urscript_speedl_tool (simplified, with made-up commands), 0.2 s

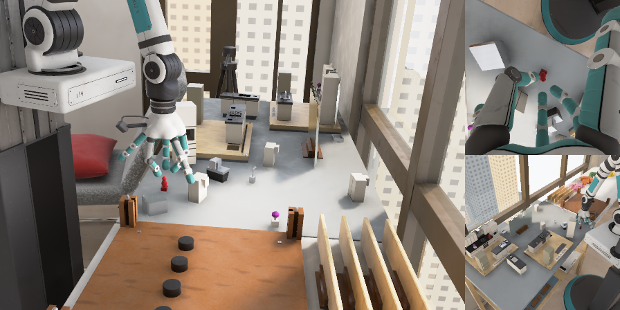R -152 469 1065, 0 100 0, 56 0 83, 29, tips 0 -23 146, 112 -36 130, 13 19 146, -13 18 146, -113 -36 129. Base. Camera 518, 1 37 93, 100 -4 0

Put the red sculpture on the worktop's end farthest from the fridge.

speedl(in_tool([0.001, 0.000, 0.101, 0.00, 0.00, -0.04]), a=5)
rq_move(206)
set_thumb([0.000, 0.000, 0.000])
set_index([0.000, 0.000, 0.000])
set_middle([0.000, 0.000, 0.000])
set_ring([0.000, 0.000, 0.000])
set_little([0.000, 0.000, 0.000])
set_base([0.000, 0.000, 0.00])
